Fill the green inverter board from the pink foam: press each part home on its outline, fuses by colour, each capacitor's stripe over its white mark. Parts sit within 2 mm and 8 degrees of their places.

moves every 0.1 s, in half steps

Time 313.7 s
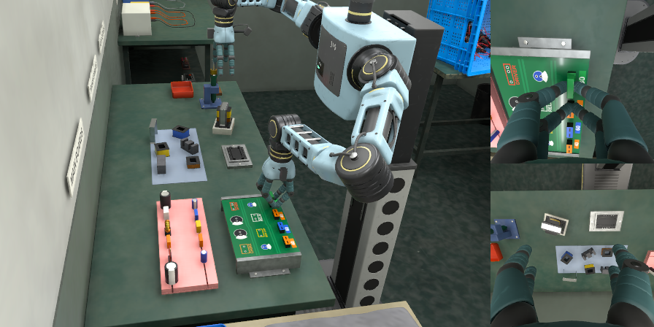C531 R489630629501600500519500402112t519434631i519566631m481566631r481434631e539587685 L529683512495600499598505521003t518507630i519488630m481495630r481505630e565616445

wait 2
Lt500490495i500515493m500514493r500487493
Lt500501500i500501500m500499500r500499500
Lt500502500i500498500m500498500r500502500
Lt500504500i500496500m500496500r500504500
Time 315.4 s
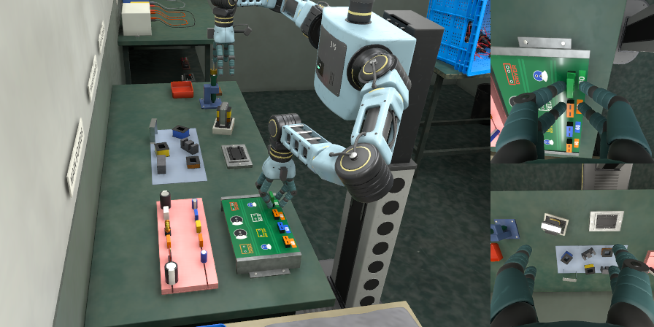C531 R489630629501600500519500402112t519434631i519566631m481566631r481434631e539587685 L529682512495600498598505521017t518517631i519483631m481484631r481517631e565616445

L492472491
L469456474
L443448453501500498500
L412454427
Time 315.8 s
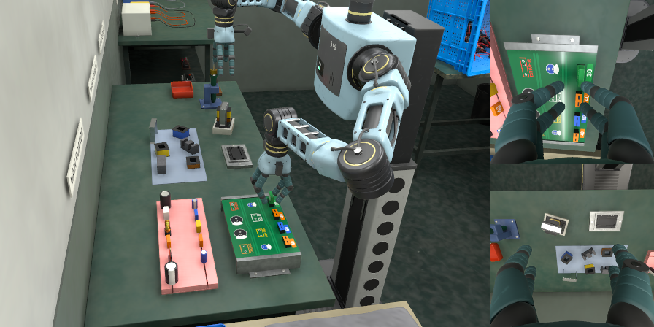C531 R489630629500600500519500402112t519434631i519566631m481566631r481434631e539587685 L524676508495600499598505521023t518520631i519481631m481481631r481519631e565613443

L391468409501502496500
L378486399
L375498397500502497500
L383506403501502498500
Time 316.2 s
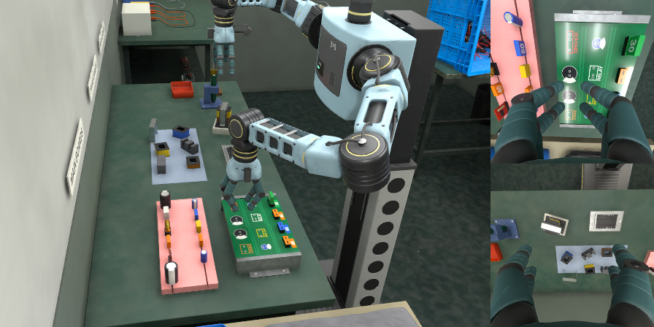C531 R489630629500600500519500402112t519434631i519566631m481566631r481434631e539587685 L503672491498600500598502520023t518520631i519481631m481481631r481519631e563609443

L394512411501502498500
L411516426
L430520440
L453520460497500500500
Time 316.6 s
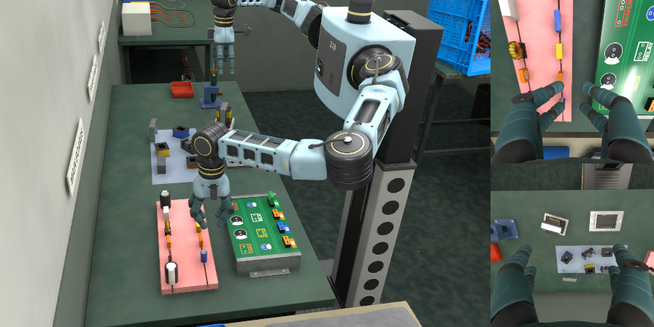C531 R489630629500600500519500402112t519434631i519566631m481566631r481434631e539587685 L486675477500600501598500519023t518520631i519481631m481481631r481519631e556610446

L471516476
L487510488
hold
hold
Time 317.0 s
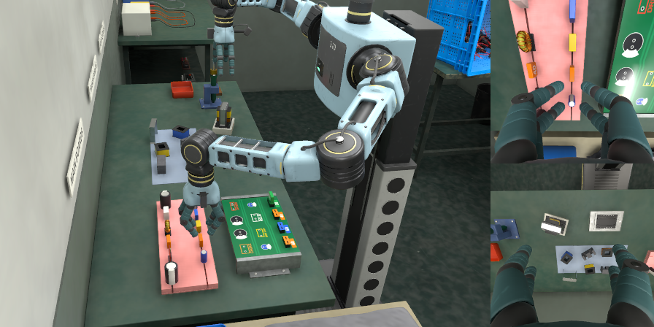C531 R489630629500600500519500402112t519434631i519566631m481566631r481434631e539587685 L482677474500600500598500519023t518520631i519481631m481481631r481519631e553611448

hold
hold
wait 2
L502508501
L500516503
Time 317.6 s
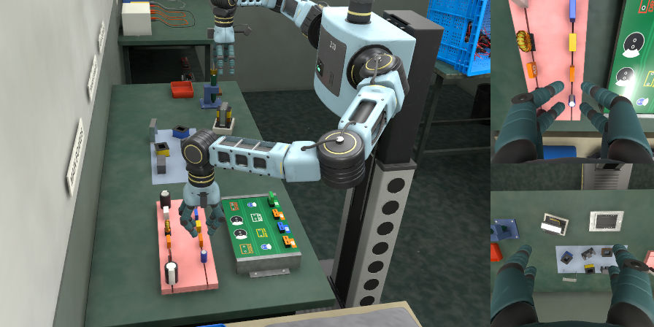C531 R489630629501600500519500402112t519434631i519566631m481566631r481434631e539587685 L482677474500600500598500519023t518520631i519481631m481481631r481519631e553611448

L501528506500502500500
L500538503
L500546503
L502546501
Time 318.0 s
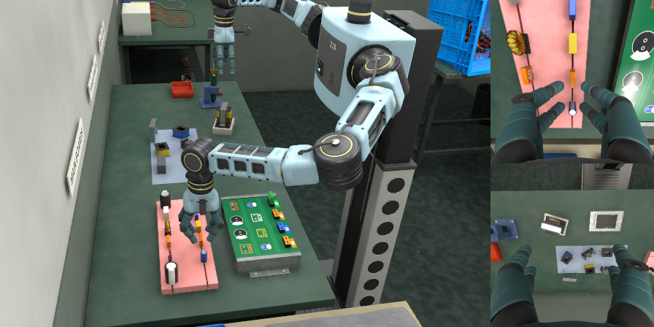C531 R489630629501600500519500402112t519434631i519566631m481566631r481434631e539587685 L482684475500600500598500518023t518520631i519481631m481481631r481519631e552613450

L503538500
L503526500
L503516500
hold
